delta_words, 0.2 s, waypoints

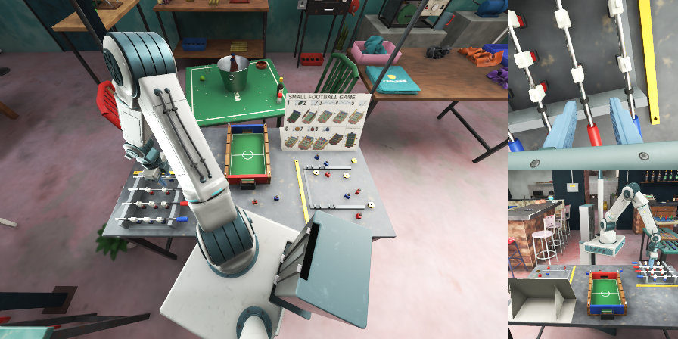R -386 693 417, 0 100 1, 14 -1 99, 37. Base. Head -67 56. Camera 813, 0 83 56, 100 0 0

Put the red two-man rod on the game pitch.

R left 22 down 9 near 19 tipnear 1 ccw 7 B500500500 E500500
